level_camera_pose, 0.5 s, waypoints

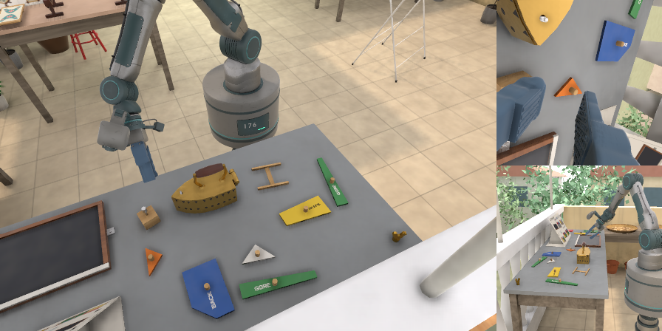R -306 618 512, 26 72 -65, 20 -70 -69, 32. Base. Camera 793, -3 75 66, 100 4 0
R423655378526572435520430431032 B500500500

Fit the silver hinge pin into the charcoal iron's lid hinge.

R415658374529558424443446438032
